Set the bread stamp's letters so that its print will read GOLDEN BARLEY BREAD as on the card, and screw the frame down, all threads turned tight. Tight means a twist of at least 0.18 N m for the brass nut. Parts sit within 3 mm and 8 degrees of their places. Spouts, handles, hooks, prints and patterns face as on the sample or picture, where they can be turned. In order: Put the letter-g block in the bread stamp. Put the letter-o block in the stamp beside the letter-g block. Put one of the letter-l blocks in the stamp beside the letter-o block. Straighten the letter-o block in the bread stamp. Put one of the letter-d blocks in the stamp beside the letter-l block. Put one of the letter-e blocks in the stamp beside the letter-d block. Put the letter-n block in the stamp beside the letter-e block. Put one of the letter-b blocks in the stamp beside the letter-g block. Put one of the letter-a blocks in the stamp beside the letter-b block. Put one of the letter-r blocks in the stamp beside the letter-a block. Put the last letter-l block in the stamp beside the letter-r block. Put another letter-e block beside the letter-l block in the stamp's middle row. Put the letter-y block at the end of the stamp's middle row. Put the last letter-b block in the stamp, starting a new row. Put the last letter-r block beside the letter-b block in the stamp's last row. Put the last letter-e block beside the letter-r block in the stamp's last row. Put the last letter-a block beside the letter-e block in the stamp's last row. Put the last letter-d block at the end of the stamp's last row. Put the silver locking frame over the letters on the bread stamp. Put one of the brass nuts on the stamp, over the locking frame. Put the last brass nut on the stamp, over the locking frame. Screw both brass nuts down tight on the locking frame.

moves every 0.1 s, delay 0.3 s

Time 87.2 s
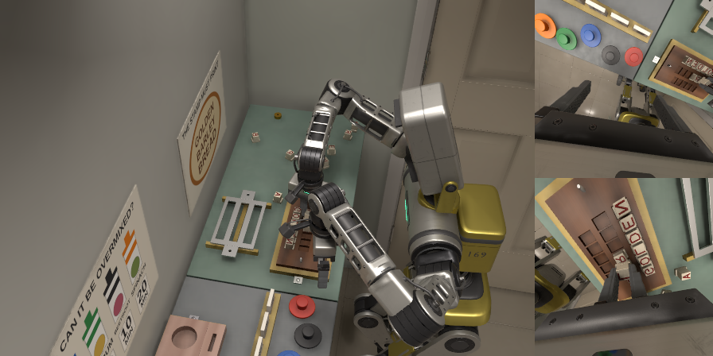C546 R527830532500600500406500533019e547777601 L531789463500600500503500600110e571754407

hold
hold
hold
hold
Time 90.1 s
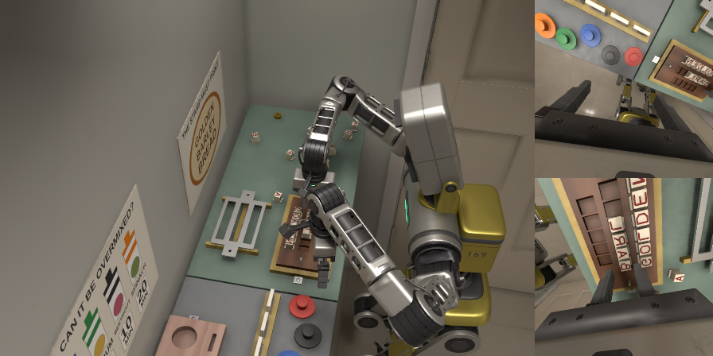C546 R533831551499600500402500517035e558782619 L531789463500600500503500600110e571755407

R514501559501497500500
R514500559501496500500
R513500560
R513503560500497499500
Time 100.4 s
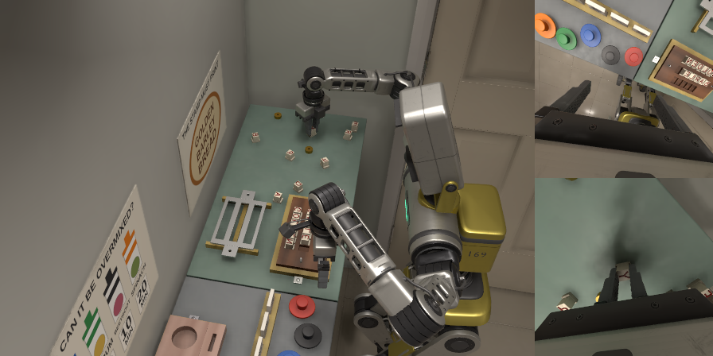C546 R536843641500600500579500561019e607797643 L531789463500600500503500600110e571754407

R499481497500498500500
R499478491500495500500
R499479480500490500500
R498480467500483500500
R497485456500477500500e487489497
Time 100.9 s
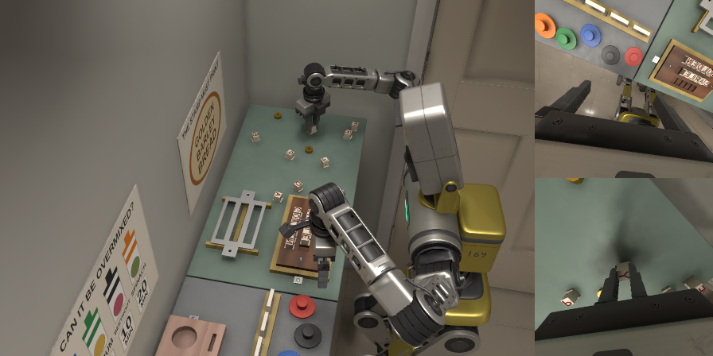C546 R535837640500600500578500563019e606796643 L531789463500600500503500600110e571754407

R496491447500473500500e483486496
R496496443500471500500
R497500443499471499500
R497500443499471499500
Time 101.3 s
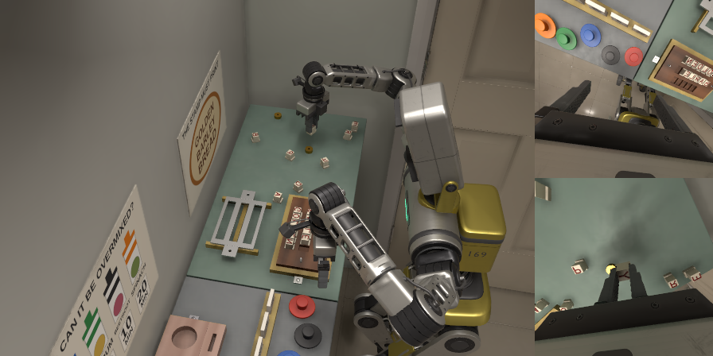C546 R534830625500600501557500582019e600792642 L531788463500600500503500600110e571754407

R497500442499470500500
R496500442499470500500e467485485
R496501443500470500500
R496500443500471500500
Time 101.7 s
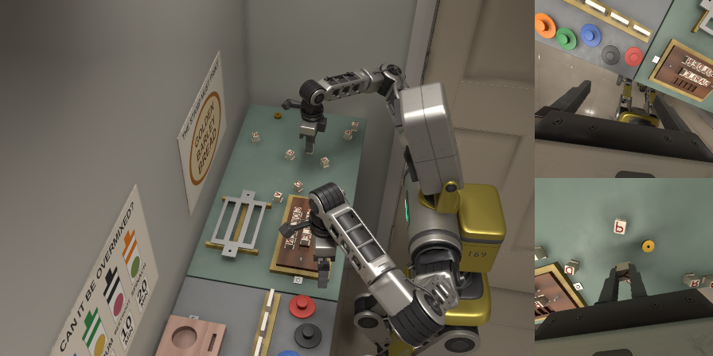C546 R532829599500600501516499599019e588787639 L531789463500600500503500600110e571754407

R497500443499471500500
R496500443499470500500e462488469
R496500443499470500500e463488464
R496500443499471500500
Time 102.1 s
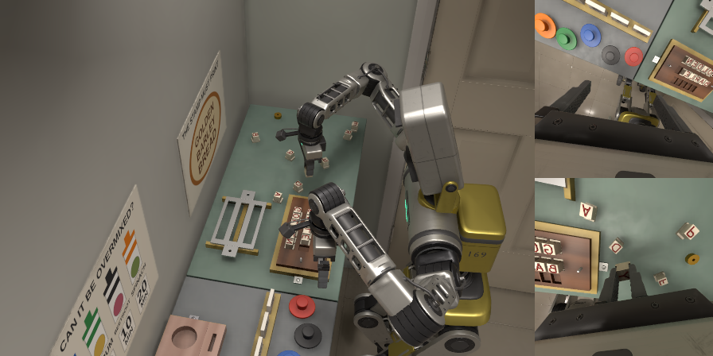C546 R529829574500600501471499596019e571781629 L531789463500600500503500600110e571754407

R496500443500471500500
R497500443500471500500
R497500443499470500500e473497452
R496501446499472500500e479497454
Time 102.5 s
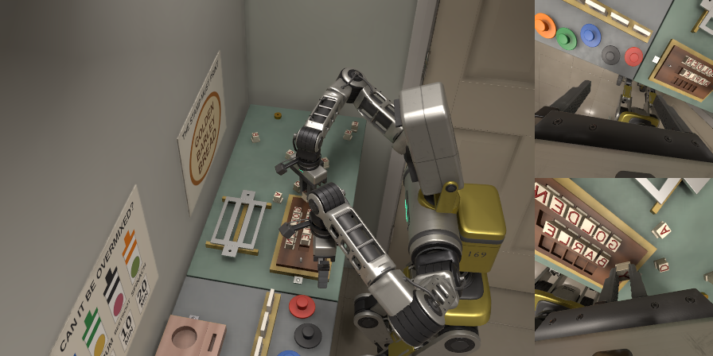C546 R527829549500600500432500573019e554777612 L531789463500600500503500600110e571754407

R497502452499475501500
R498503463499481501500
R498505476500488500500
R499505487500493500500
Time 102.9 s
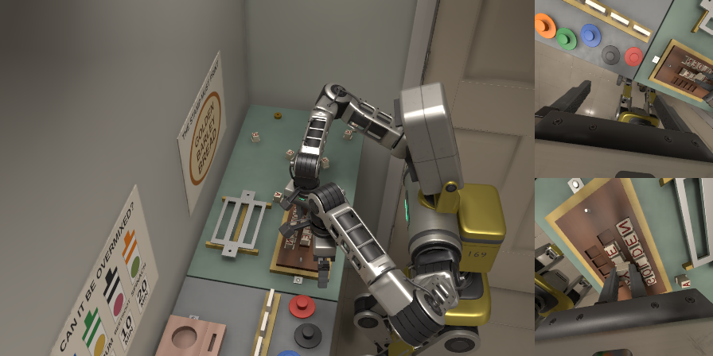C546 R525829525501600501407500537019e544777592 L531789463500600500503500600110e571754407

hold
hold
hold
hold
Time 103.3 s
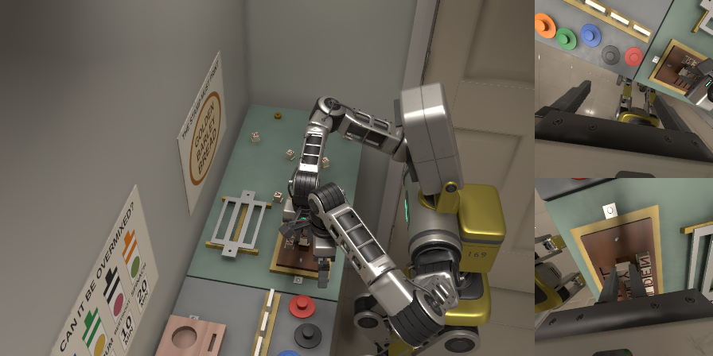C546 R524831515500600500402500521019e541778585 L531789463500600500503500600110e571754407

R500507500
R500514501
R500515501
R500512500
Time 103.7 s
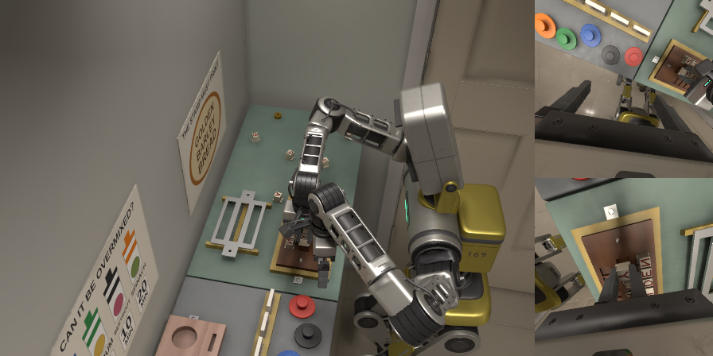C546 R524831515500600500402500521019e541779585 L531789463500600500503500600110e571754407

R500509500
R500507500
R500505500
R500504500500500500510
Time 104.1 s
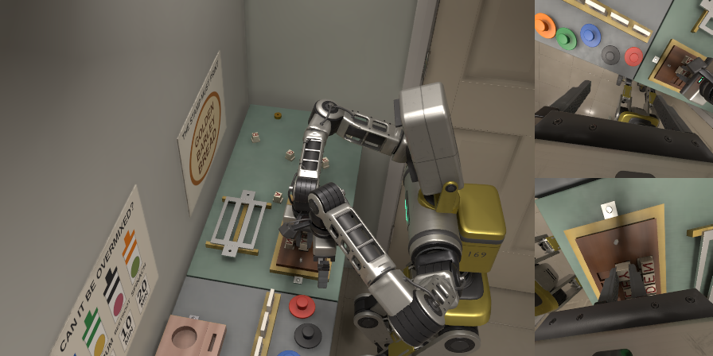C546 R524837516500600500402500521019e540782586 L531789463500600500503500600110e571755407

R500502500500500500507
hold
hold
R500498500
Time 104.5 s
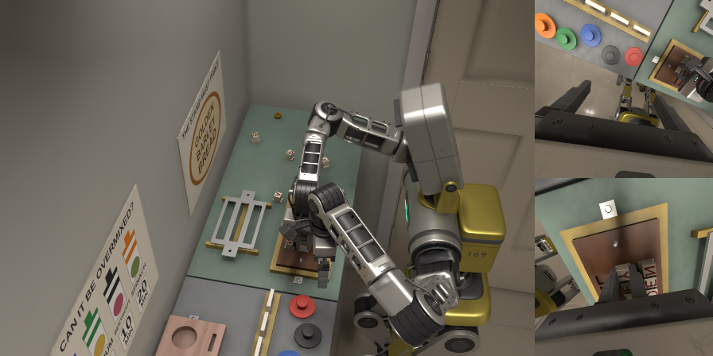C546 R524839516500600500402500521029e540783586 L531789463500600500503500600110e571755407

R500489500
R500480501500501500500
R498480506500504500500
R495485513500508500509e506489511
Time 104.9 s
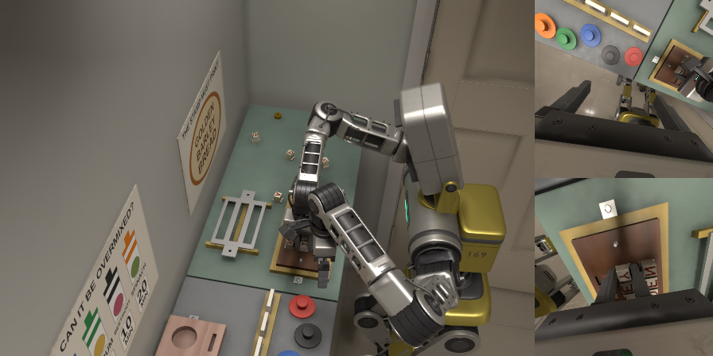C546 R524839516500600500402500521026e540782586 L531789463500600500503500600110e571755407

R492492524500516500500
R488497536500523500500
R485500546500529500500
R483501551500533500500
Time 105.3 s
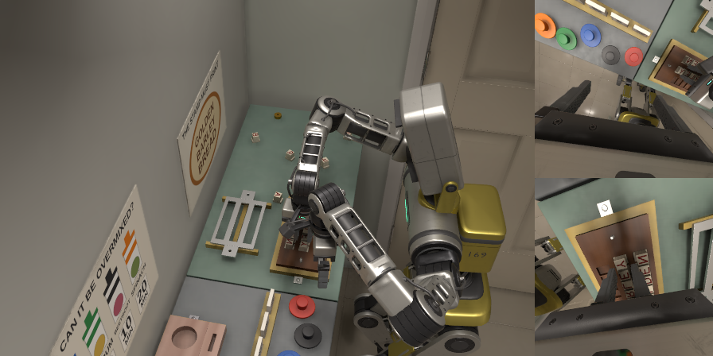C546 R523831520500600500405500530035e543778590 L531789463500600500503500600110e571755407

R482500553500535500500e519500537
R482500554500535500500
R482500554500535500500
R482500554501535500500
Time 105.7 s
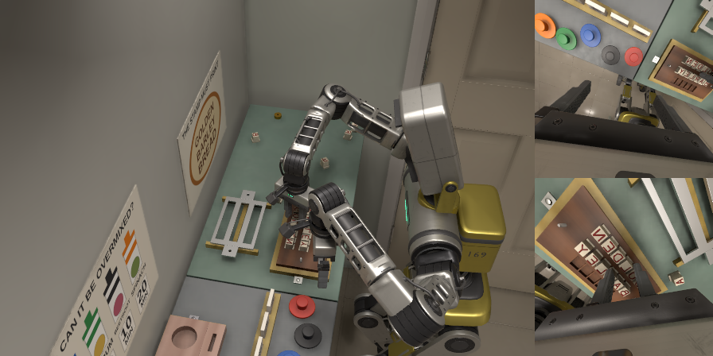C546 R517831540500600500428500569035e550779607 L531789463500600500503500600110e571755407

R482500553501534500500
R483500553500534500500e517501519
R483500553500535500500
R482499553501535500500
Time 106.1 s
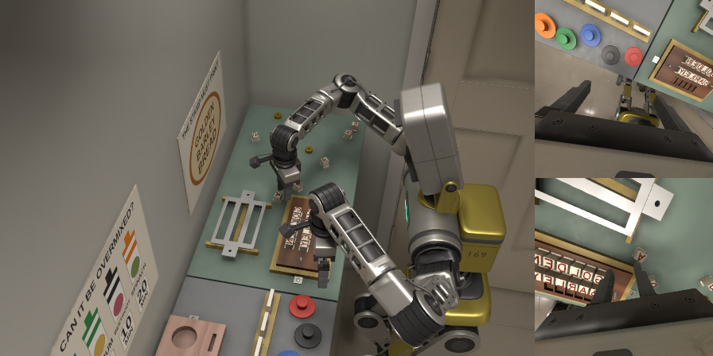C546 R509831564500600500474500596035e559781619 L531789463500600500503500600110e571755407

R482500553501534500500
R482501553500534500500
R482500553500535500500e505500504
R482500554501535500500
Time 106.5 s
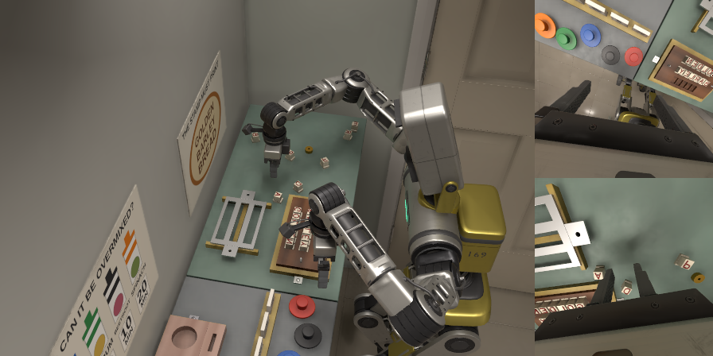C546 R502831588500600500526500596035e565782625 L531789463500600500503500600110e571755407

R482502553501534501500
R482507552501533500500
R484509547500531500500
R486510540500526501500
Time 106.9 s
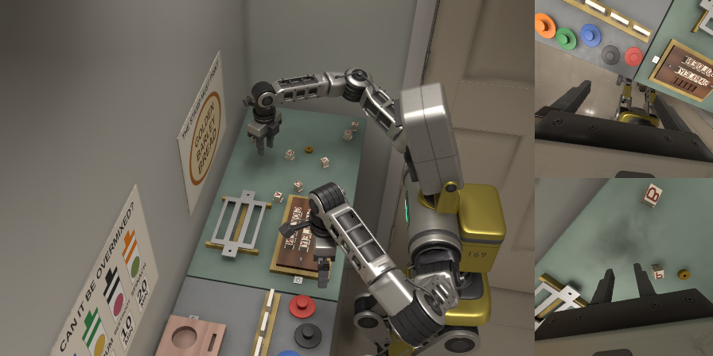C546 R495831612500600500572500570035e565783625 L531789463500600500503500600110e571755407

R490509528501518501500
R493508516501511500500
R496504507501505500500
hold
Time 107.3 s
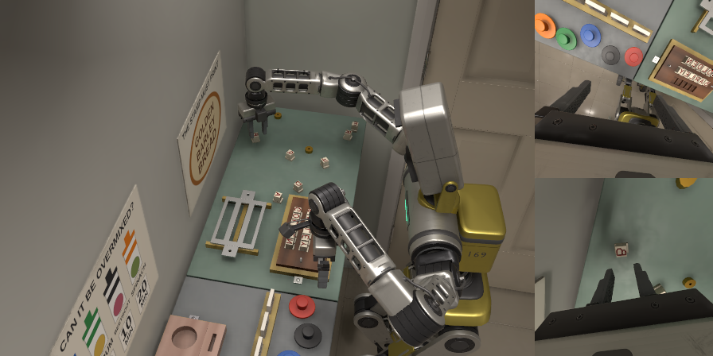C546 R490835632500600499595500533035e560786622 L531789463500600500503500600110e571755407

hold
hold
R500508500
R500516500
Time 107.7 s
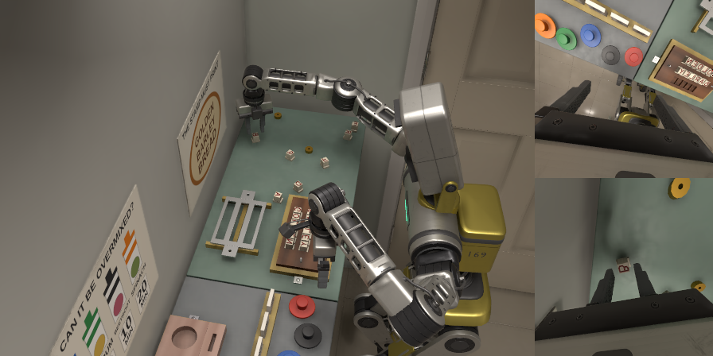C546 R488836635500600500597500526035e559787621 L531789463500600500503500600110e571755407

R500516500
R499510499
R499506499e500498499
R500503500500500500465e500496499
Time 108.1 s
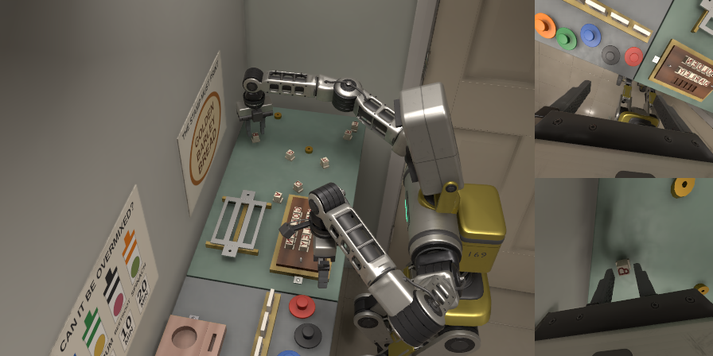C546 R488841635500600500597500526035e559789622 L531789463500600500503500600110e571755407

Re501498500
hold
hold
R500499500
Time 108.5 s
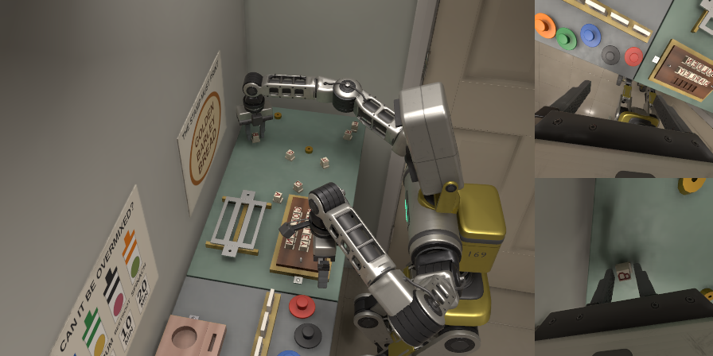C546 R488843635500600500597500526021e559789621 L531789463500600500503500600110e571755407

R500492500
R500484499500499500500
R503479495500496500500
R507478489500491500500
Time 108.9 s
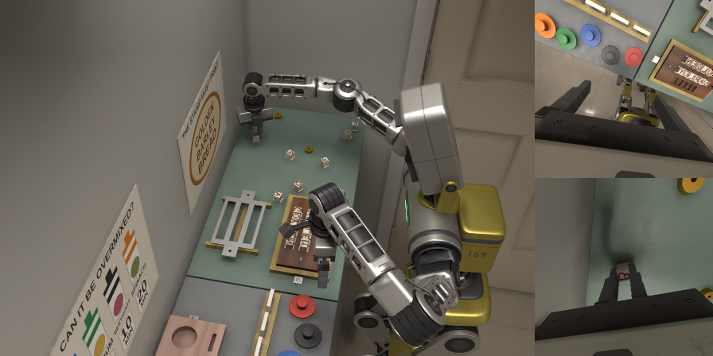C546 R488842635500600500597500526019e559788621 L531789463500600500503500600110e571754407

R513479479500482500500
R518482468500474500500
R523488460499468500500
R526494455499463499500
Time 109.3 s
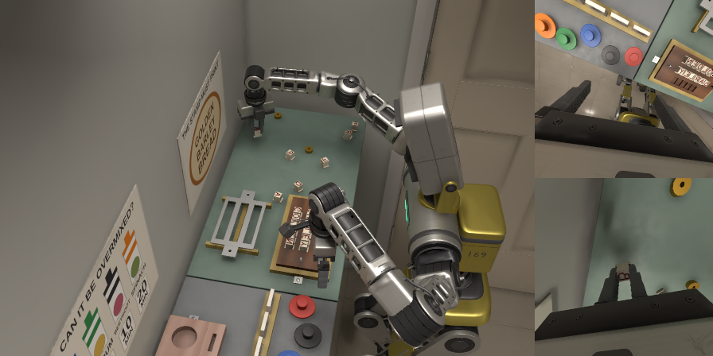C546 R491832629500600501591500541019e563784624 L531789463500600500503500600110e571754407

R528498453500461499500e513497509
R528500452500461499500e510497506
R528501452499461499500e507498504
R527501453499461499500
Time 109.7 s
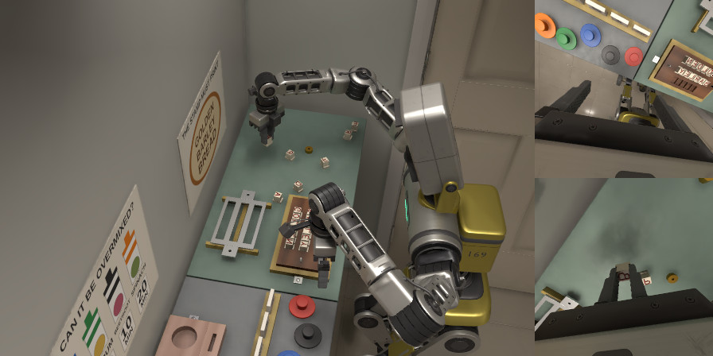C546 R501829610500600501558500581019e571782629 L531789463500600500503500600110e571754407

R527500453499461499500
R527500452499461499500
R527501452500461500500
R527501453500461500500e489494490
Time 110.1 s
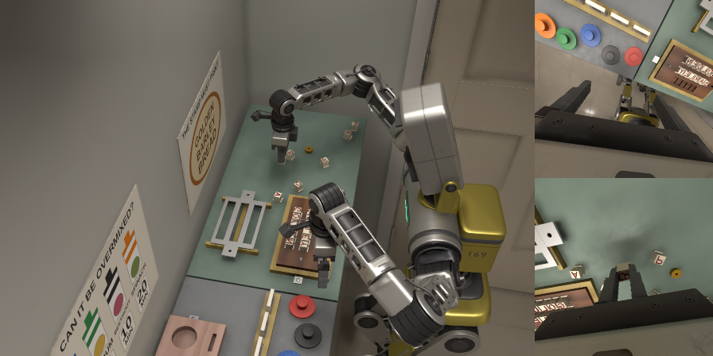C546 R513829589500600500503500600019e572782630 L531789463500600500503500600110e571754407

R528500453499462499500e487492487
R528500452499462499500e483493483
R527500453500461500500e480494480
R526500454500462500500e479494477
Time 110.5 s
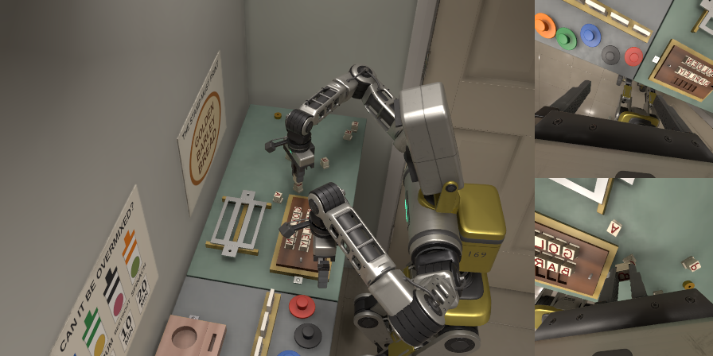C546 R524829568500600500446500584019e567779626 L531789463500600500503500600110e571754407

R524501458499466499500e480495476
R521502464499471499500
R515504475500479500500
R508506485500488500500
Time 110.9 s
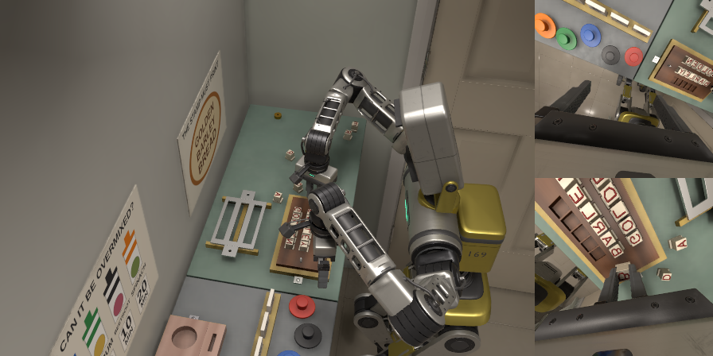C546 R535829548500600500409500542019e558777616 L531789463500600500503500600110e571754407

R503504493499495500500
R501501498
R500500500500500500500
hold
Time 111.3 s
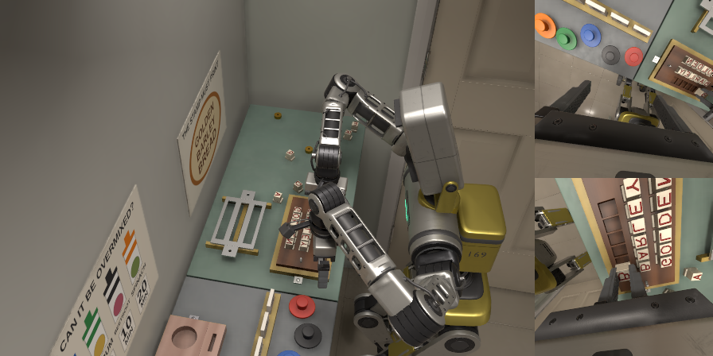C546 R539831540500600500402500521019e553777611 L531789463500600500503500600110e571754407

R500501501
R500507501
R500513501500501500500
R500514500
R500512500
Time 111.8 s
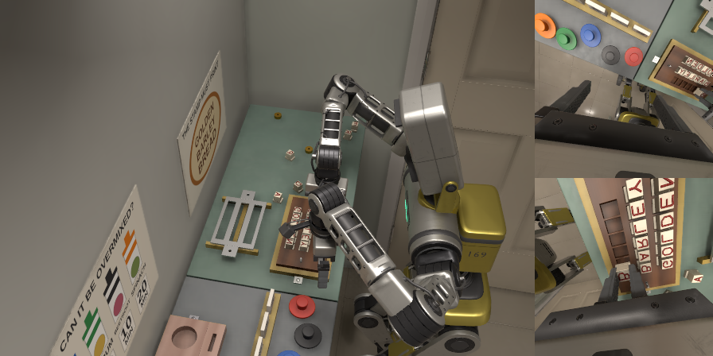C546 R539832540500600500402500521019e553778611 L531789463500600500503500600110e571754407

R500509500
R500507500
R500506500
R500504500500500500510
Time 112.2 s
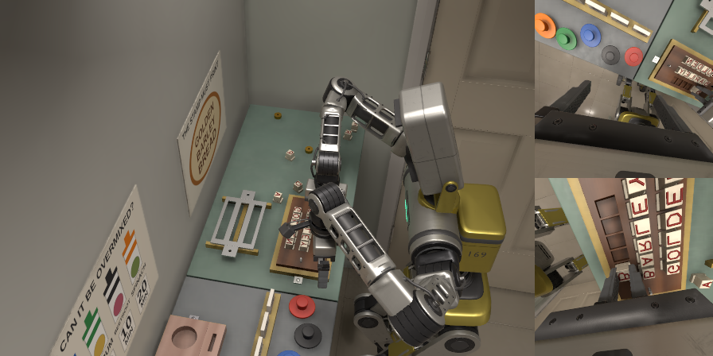C546 R539838540500600500402500522019e552780611 L531789463500600500503500600110e571754407

R500502500500500500507
hold
hold
R500498500
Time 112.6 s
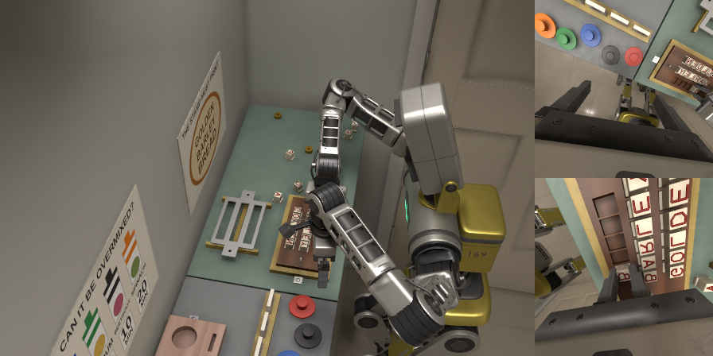C546 R540839540500600500402500522026e552781611 L531789463500600500503500600110e571754407

R500489500
R500480501500501500500
R501480504500504500500
R502485510500509500509e510490508
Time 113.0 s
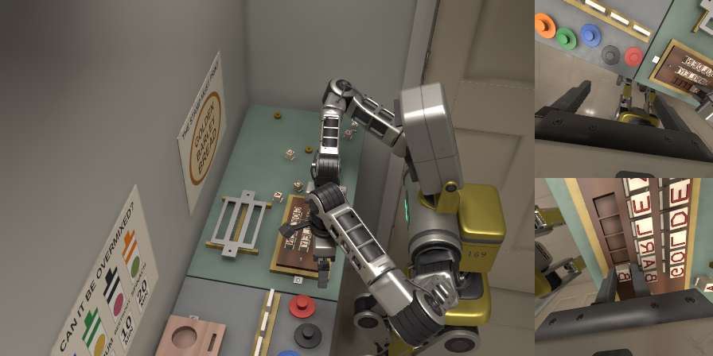C546 R540838540500600500402500522026e552780611 L531789463500600500503500600110e571754407

R504492519500518500500
R507498527500526500500
R508500534500533500500
R509500538500538500500
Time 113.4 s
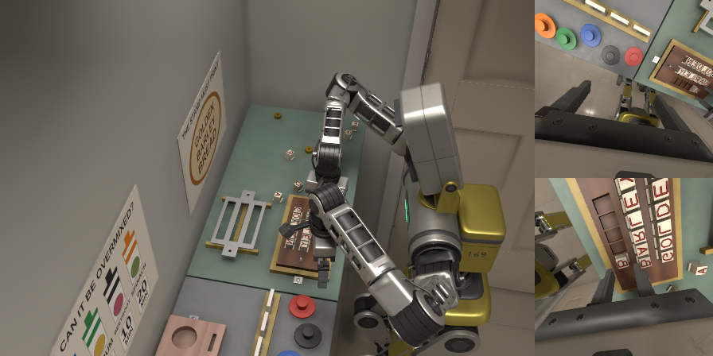C546 R541831544500600500407500536035e557777615 L531789463500600500503500600110e571755407

R510500540500539500500
R510500540501539499500e537506529
R510500540501540499500e539507526
R510500540500540500500
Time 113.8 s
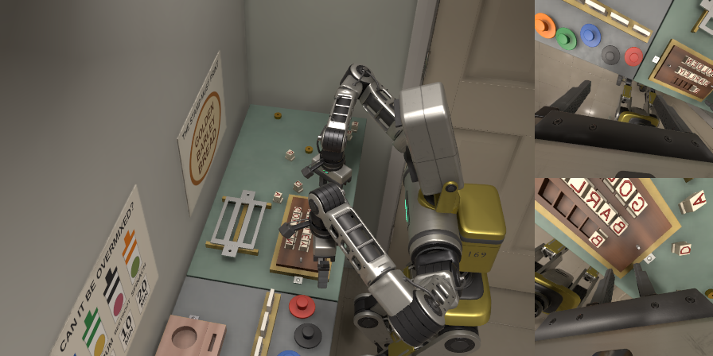C546 R545831560499600499439500579035e571779628 L531789463500600500503500600110e571755407

R509500540500539500500
R509500540501539500500
R509500540501539500500
R510500540500539500500
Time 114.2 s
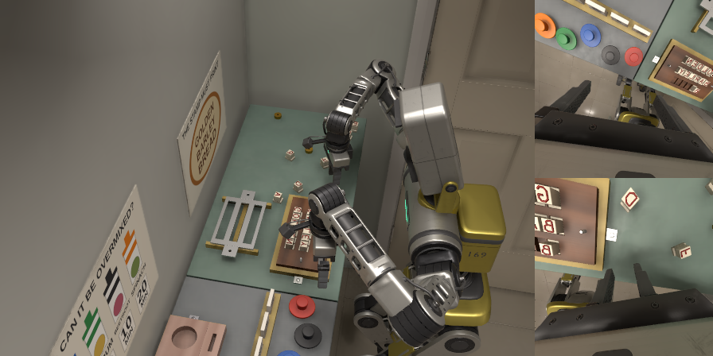C546 R550831578500600499495501600035e589785638 L531789463500600500503500600110e571755407

R510500540500539499500
R509500540501539499500
R509500540501539500500
R509500540501539500500
